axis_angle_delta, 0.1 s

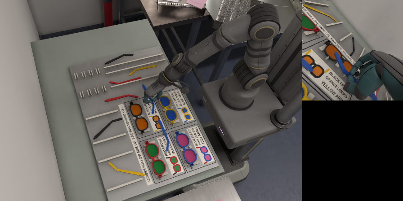R 414 -90 72, 4 0 -100, 100 3 4, 0, tips 15 29 90, 17 46 92, 5 38 53. Base. Camera 713 460 1088, -25 -46 -85, -93 35 9

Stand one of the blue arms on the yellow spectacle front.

position: -0.5 0.1 0.2; rotation: -0.30 -0.95 -0.03 0.3; thumb: 0.1 0.6 -0.3; index: 0.1 -0.6 -0.3; middle: 0.0 0.0 0.0
base: -0.2 0.0 0.0
